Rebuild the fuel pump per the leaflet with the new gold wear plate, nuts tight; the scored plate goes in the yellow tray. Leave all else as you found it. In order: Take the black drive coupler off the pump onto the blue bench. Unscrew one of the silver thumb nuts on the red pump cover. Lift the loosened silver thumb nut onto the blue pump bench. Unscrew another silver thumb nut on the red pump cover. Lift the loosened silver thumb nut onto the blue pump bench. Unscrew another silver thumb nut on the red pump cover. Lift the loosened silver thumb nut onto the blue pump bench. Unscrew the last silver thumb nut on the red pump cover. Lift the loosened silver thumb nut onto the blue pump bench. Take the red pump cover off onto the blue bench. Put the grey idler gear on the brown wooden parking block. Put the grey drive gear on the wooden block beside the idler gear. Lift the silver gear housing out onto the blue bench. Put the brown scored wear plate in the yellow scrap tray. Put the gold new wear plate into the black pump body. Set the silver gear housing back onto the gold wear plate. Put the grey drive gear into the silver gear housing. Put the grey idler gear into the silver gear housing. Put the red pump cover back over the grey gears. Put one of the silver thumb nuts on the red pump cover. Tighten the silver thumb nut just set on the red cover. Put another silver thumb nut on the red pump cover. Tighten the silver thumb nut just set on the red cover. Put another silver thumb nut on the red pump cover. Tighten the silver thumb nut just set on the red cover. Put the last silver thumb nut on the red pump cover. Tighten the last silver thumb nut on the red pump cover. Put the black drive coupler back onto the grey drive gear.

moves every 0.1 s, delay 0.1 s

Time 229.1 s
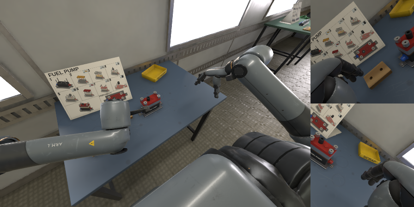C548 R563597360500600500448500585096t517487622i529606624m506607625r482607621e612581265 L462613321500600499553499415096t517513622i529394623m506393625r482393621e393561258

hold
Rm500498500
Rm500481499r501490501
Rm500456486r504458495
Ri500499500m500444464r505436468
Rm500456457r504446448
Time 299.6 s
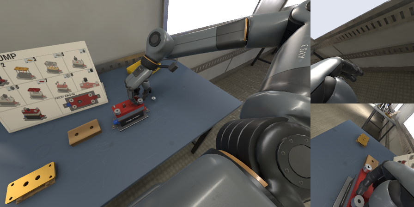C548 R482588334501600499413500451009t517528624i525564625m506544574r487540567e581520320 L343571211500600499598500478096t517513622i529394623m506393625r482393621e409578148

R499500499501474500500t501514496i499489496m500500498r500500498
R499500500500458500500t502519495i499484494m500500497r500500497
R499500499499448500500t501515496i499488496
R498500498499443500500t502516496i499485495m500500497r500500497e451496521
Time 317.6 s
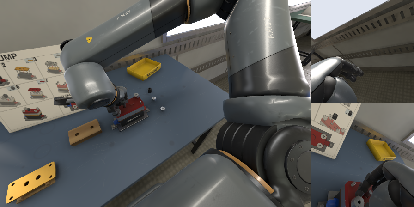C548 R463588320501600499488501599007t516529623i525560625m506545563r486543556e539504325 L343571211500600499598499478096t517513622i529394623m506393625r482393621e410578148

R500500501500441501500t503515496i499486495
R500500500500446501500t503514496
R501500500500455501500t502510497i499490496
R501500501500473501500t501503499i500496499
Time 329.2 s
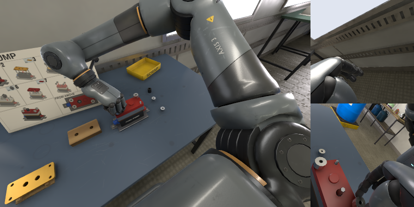C548 R462588319499600500595501469005t515530623i525560624m506544566r487541559e519514328 L343571211500600499598500478096t517513622i529394623m506393625r482393621e410577148

R503499498500439500500t505521493i498481492m500501498r500501498
R503500498501440500500t505520493m500501498r500501499
R503500499501441500500t504520493i499482493r500501499e517483494
R503499500500440500500i499483493
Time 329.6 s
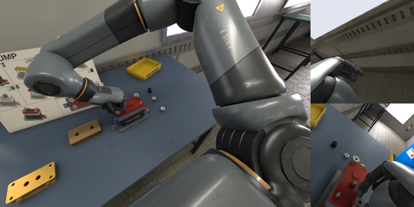C548 R463588319499600500584501555006t517530623i525560624m506545564r487542557e519509325 L343571211500600499598499478096t517513622i529394623m506393625r482393621e410578148

R503500501500440500500t503519494
R503500501500441500500e544493502
R503500502500440500500
R502500502500440500500
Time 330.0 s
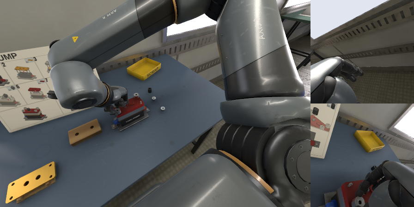C548 R463588320500600499510501599006t517530623i525560624m506545563r486543556e533504325 L343571211500600499598499478096t517513622i529394623m506393625r482393621e410578148

R502500502500441501500e564514502
R501500502500441501500
R501500502500446501500t502520493
R501500502500455501500t501515495i499486495
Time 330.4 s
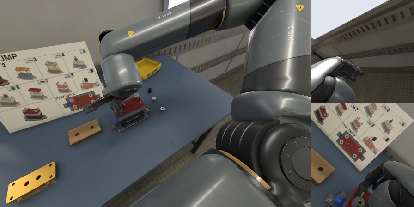C548 R462588320501600499431501572006t518530623i525561624m506545563r486543556e558510326 L343571211500600499598499478096t517513622i529394623m506393625r482393621e410578148

R501500502500472501500t500505499i499495499
R501500502500489501500t500499500i500500499
Rt500498500i500501500
Rt500498500i500501500
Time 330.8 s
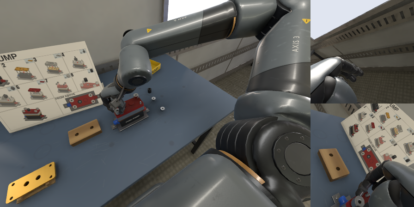C548 R462588320501600500410501545008t518529623i525563625m506545563r486543556e568516326 L343571211500600499598500478096t517513622i529394623m506393625r482393621e410578148

Rt500497500i500501500
Rt500496500i500504500m500500502r500499502
Ri501505499m500499505r500499505
Rt499498500i500505500m500498507r500497506
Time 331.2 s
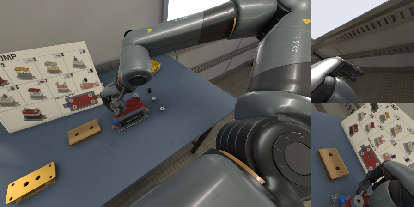C548 R462588320501600500411501545013t518525623i525566625m506545564r487542557e569516325 L343571211500600499598500478096t517513622i529394623m506393625r482393621e410578148

R500499500500503500500i500502500m500499508r500498506
R501495500500519500500m500500506r500499505e491488498
R502491499500537500500m500501504r500500504e476478497
R501491498500549500500e459473498
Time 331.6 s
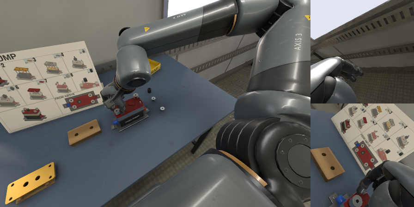C548 R462587320500600499421501561016t517524623i526569625m506543573r487540564e567514325 L343571211500600499598500478096t517513622i529394623m506393625r482393621e409578148

R500494498501557500500m500500501
R500497499501559499500m500500501
R501499499501560499500e436485496
R501500498501560499500r500500501
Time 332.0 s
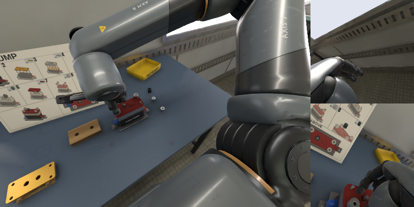C548 R463584320499600498492502600016t517524623i525569625m506544575r487540566e547504325 L343571211500600499598500478096t517513622i529394623m506393625r482393621e410578148

R500500498501560499500
R499500498501560499500e456506496
R499500498500559499500
R499500498500560499500e473504494
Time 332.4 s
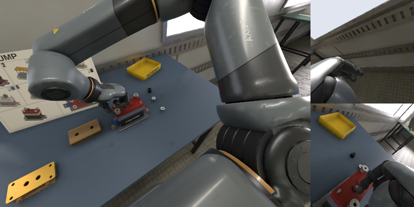C548 R463584319499600500572501569016t517524623i525569625m506544575r487540567e525504323 L343571211500600499598500478096t517513622i529394623m506393625r482393621e410578148

R499501498500559500500
R498500499500559500500e492508503
R499500500499558500500
R498500501500558500500
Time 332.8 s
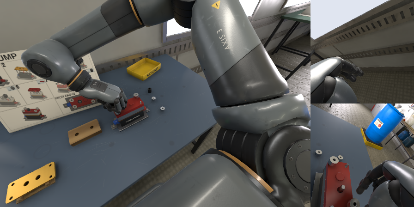C548 R462584318500600501599500487016t517524623i525569625m506544575r487540567e517507323 L343571211500600499598500478096t517513622i529394623m506393625r482393621e410578148

R498501501500559500500
R499500501499560501500
R499500501499560501500
R500500502500559501500
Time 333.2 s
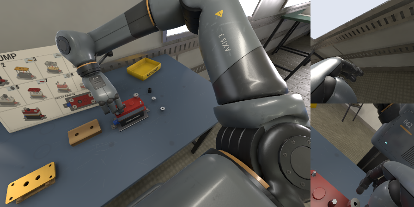C548 R461584319501600501553500415016t517524623i525569625m506544575r487540567e524511328 L343571211500600499598499478096t517513622i529394623m506393625r482393621e410578148

R500500502500559501500
R500501502500559501500e550494497
R500503501500559501500
R500506501500553501500e547501493
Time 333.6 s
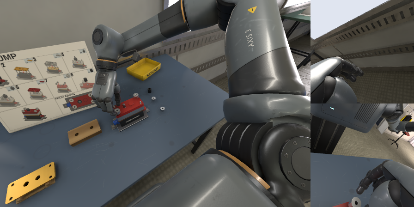C548 R461585320502600501468501405016t517524623i525569625m506544575r487540567e543511329 L343571211500600499598499478096t517513622i529394623m506393625r482393621e410578148

R500509501500544502500t500502500i500499500e540507495
R500507501500527502500t500504500i500496500e524506497
hold
Rt500504500i500496500
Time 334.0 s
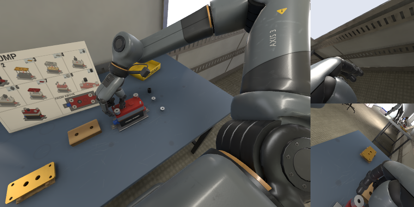C548 R461588320501600500424501435012t517526623i525567625m506544575r487540567e558511327 L343571211500600499598500478096t517513622i529394623m506393625r482393621e409578148

R500500500500500500500i500496500
Rt500503500i500496500
R500500500500497500500i500497499r500500499
R500500499500481501500t501513496i499488495m500500497r500500497
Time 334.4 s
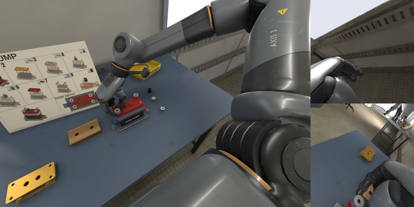C548 R461588320501600500424501435008t517529623i525563625m506544575r487540567e559512327 L343571211500600499598500478096t517513622i529394623m506393625r482393621e410578148

R500500499500464500500t502521492i498479491
R499500499500451500500t503523491i498478490m500500497r500500497
R499500498500444500500t504523492i498477491m500500497r500500497e451506509
R500499498500441500500m500500497r500500497
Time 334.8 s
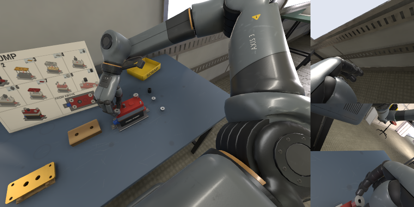C548 R461588319500600500472500404005t515532622i525562624m506544572r487540564e549515331 L343571211500600499598500478096t517513622i529394623m506393625r482393621e410578148

R500499498500441499500m500500497r500500497
R500500498500441499500i498478490m500500497r500500497e454501496
R501500498501440500500
R502499498501441500500t506521493i498480491m500500497r500501497
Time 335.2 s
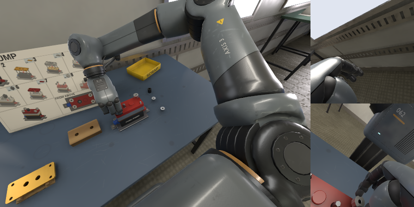C548 R461588319500600499557500417005t514531623i525561624m506544568r487540560e528517331 L343571211500600499598500478096t517513622i529394623m506393625r482393621e410578148

R502499499501440500500e474491488
R502500499501440499500i498481492m500500497
R502500499501441499500e491485488
R503499500501441500500m500501498r500501499e498475483
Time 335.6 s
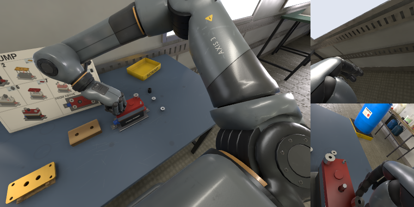C548 R462588318500600499600500491005t515530623i525561624m506544565r487541558e518514327 L343571211500600499598500478096t517513622i529394623m506393625r482393621e410578148

R503500501501440500500e508472484
R503500501501440500500
R502500502500440500500
R502500503500440500500
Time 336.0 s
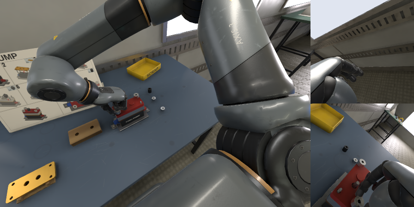C548 R463588319500600499569500572006t516530623i525561624m506545564r487542557e521504322 L343571211500600499598499478096t517513622i529394623m506393625r482393621e410578148

R502500503500441500500
R501500502500441501500
R501500502500440501500
R501500502500441501500r500501500e564514502
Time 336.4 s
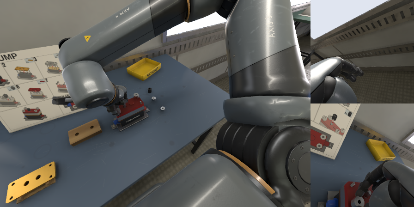C548 R463588320501600499488501599006t515530623i525561624m506545564r487542557e539503325 L343571211500600499598499478096t517513622i529394623m506393625r482393621e410578148

R500500502500443501500
R499499501500447501500
R500499501499455501500
R500497501499473501500
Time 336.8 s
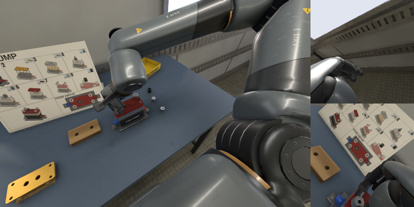C548 R462587320502600500420501560006t516531623i525561624m506545564r486543557e563511325 L343571211500600499598499478096t517513622i529394623m506393625r482393621e409578148

R500496501500492502500
R500494500500503501500t505520493i498481492
R500493500500508501500
R500495501
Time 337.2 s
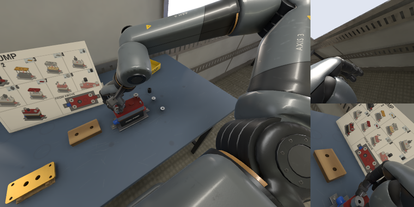C548 R462586321501600500414501551006t515531623i525561624m506545564r486543557e568514325 L343571211500600499598500478096t517513622i529394623m506393625r482393621e409578148

R500498500500502500500
hold
hold
hold
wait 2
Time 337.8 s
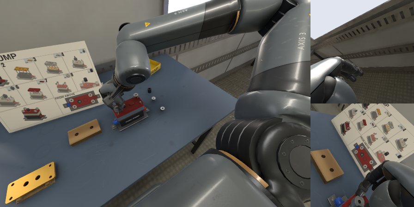C548 R462585320500600500416500554006t516531623i525561624m506545564r486543557e568513324 L343571211500600499598500478096t517513622i529394623m506393625r482393621e410578148

R500500499
hold
R500500499
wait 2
R500494500500506500500e497493497
R500487500500512500500e494489496
R500481498500519500500e490485496
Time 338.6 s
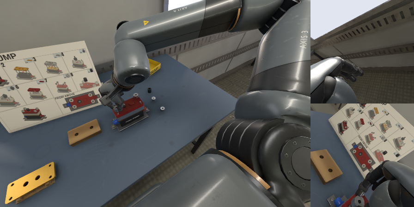C548 R462583320500600500419500559006t516531623i525561624m506545564r486543557e567512324 L343571211500600499598500478096t517513622i529394623m506393625r482393621e409578148

R500480496500527500500t506519493i498482492e482481495
R499487490500535500500e466476495
R499496484500542499500e450473495
R499503480501549499500t506522492i498479491e436473492
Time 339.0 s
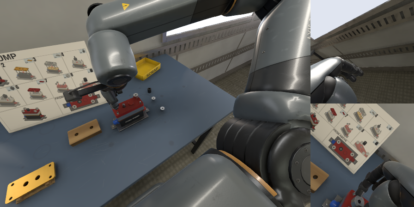C548 R462577317500600499452501588006t517531623i525561624m506545564r486543557e559505322 L343571211500600499598500478096t517513622i529394623m506393625r482393621e409578148

R499508477501554499500t505523492e428479488
R499511475500555499500i498478490e430489486
R500512475500555499500e436498487
R500516475500555499500e444506489
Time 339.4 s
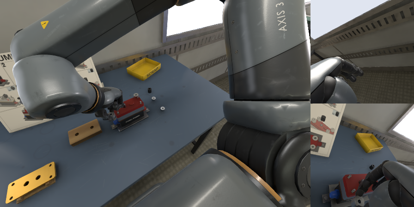C548 R462580307499600499529501596006t516531623i525561624m506545564r486543557e531496318 L343571211500600499598500478096t517513622i529394623m506393625r482393621e410578148

R500520476499555499500e453513493
R500523476499554499500e463518498
R499525477499551499500e472521503
R500532481499544499500e478523507
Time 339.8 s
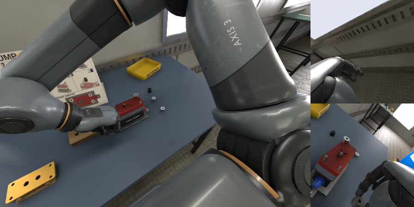C548 R462589297500600499589501546006t516531623i525561624m506545564r486543557e511500314 L343571211500600499598500478096t517513622i529394623m506393625r482393621e410578148

R500539485499534500500
R500541491499521501500
R501538495499510501500t505518494i499483493
R501529498499504500500t502506498i500494498
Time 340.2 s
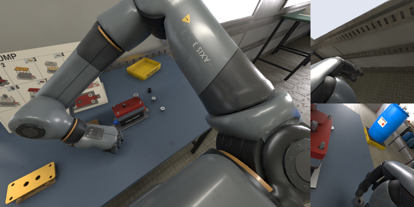C548 R461605291500600499600500504006t516531623i525561624m506545564r486543557e503510317 L343571211500600499598500478096t517513622i529394623m506393625r482393621e410578148

R500519499t500499500i500501500
R500509500t500499500i500501500
R500503500500499501500t500498500i500501500
Rt500498500i500502500
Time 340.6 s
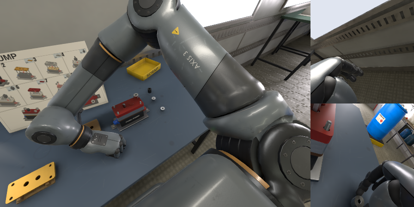C548 R461612291500600498600500502009t516529623i525563624m506545564r486543557e500516319 L343571211500600499598500478096t517513622i529394623m506393625r482393621e410578148

Rt500496500i500504500
hold
Ri500502500m500500501
Rt500498500i500501500m500499505r500499504
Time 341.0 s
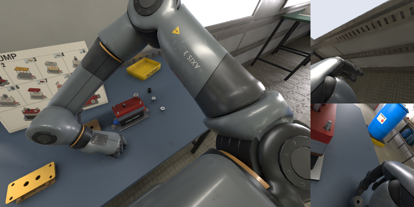C548 R461612291499600498600501502014t516525623i525567624m506545564r486543557e500516319 L343571211500600499598500478096t517513622i529394623m506393625r482393621e410578148

Ri500501500m500498507r500497506
R501500501t501499501m500499508r500498507
Ri500502501m500500506r500499505
Rm500501504r500500504
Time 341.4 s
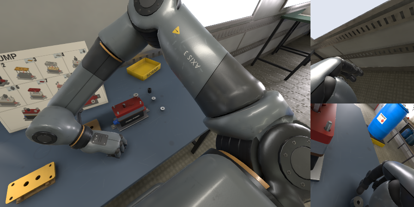C548 R461612291499600498600501502015t516524623i525568625m506543571r487540563e500516319 L343571211500600499598500478096t517513622i529394623m506393625r482393621e410578148

Ri500501500r500500503
Rm500500502
hold
R500494500
R500486500
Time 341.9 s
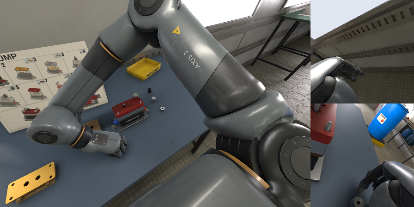C548 R461612291499600498600501502016t517524624i526569625m506544575r487540566e500516319 L343571211500600499598500478096t517513622i529394623m506393625r482393621e410578148

R501474501500502500500e510485497
R502462504500506500500e517480498
R503455510500515500500i500499500e525480502
R505456517500527500500
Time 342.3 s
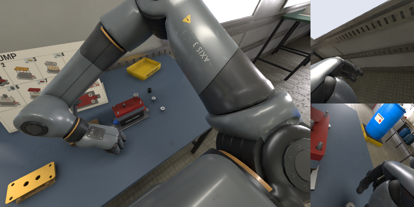C548 R462601292499600498600501498016t517524624i526569625m506544575r487540567e505509318 L343571211500600499598499478096t517513622i529394623m506393625r482393621e410578148

R507461525500538499500
R509468530500546499500
R510478534500552499500e545497512
R511490535500554499500e546500510
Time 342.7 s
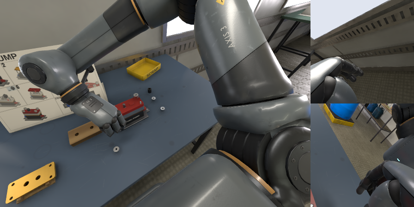C548 R464584302499600500586501448016t517524624i525568625m506544575r487540567e521505323 L343571211500600499598499478096t517513622i529394623m506393625r482393621e410578148

R511497536500555500500e548504509
R511500536500555500500e553513511
R511501536499556500500e556519509
R512502536500556500500e556518503
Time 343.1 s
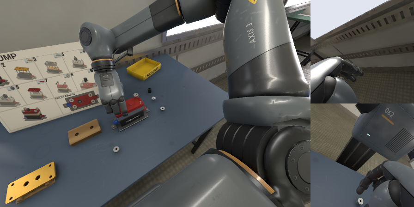C548 R469581317499600500520501402016t517524624i525568625m506544575r487540567e542507327 L343571211500600499598499478096t517513622i529394623m506393625r482393621e410578148

R512502535500555499500e555517497
R511501534500554500500e549516492
R509501531500549500500e544515489
R508501526500541500500
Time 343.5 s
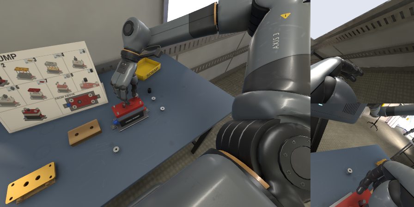C548 R474583333500600500441500420016t517524624i525568625m506544575r487540567e565514326 L343571211500600499598499478096t517513622i529394623m506393625r482393621e410578148

R506500520500531500500
R503500513500520500500e515506494
R501500507501511500500e509505497
Re504503499
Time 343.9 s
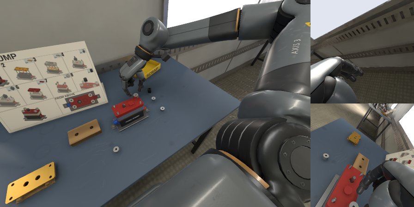C548 R476583342500600499410500457016t517524624i525568625m506544575r487540567e575518322 L343571211500600499598500478096t517513622i529394623m506393625r482393621e409578148

R500500500500501500500
hold
hold
R500504500
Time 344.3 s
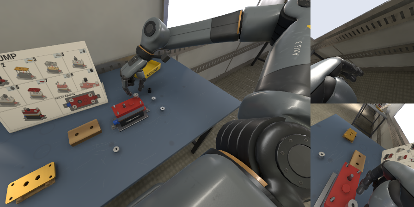C548 R477583342500600500408500461016t517524624i525568625m506544575r487540567e576519322 L343571211500600499598500478096t517513622i529394623m506393625r482393621e410578148

R500508500
R500511500
R500512500t500504500i500498500
R500509500t500506500i500496500
